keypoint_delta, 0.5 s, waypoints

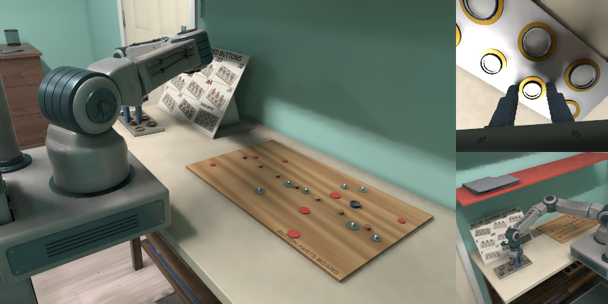R -334 456 1227, 0 100 1, 95 0 -30, 35. Base. Camera 484, 1 43 90, 100 -2 0

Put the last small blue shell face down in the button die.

R515475490500500500500500500 B500500500
